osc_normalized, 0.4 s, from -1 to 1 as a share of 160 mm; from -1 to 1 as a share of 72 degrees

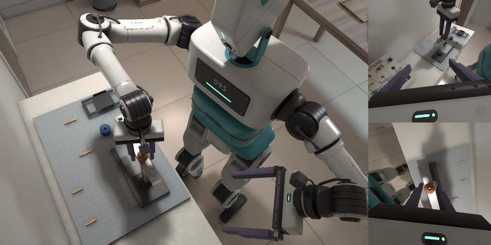R 413 -48 266, 0 0 -100, 80 -60 0, 45. L 362 247 379, 37 -64 -67, -84 -54 5, 128. Base. Camera 642 301 1095, -41 -35 -84, -72 70 6

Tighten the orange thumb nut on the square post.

[0.000, -0.002, -0.003, 0.001, -0.001, 0.632, 0.29, 0.000, 0.000, 0.000, 0.000, 0.000, 0.000, -1.00, 0.000, 0.000, 0.000]
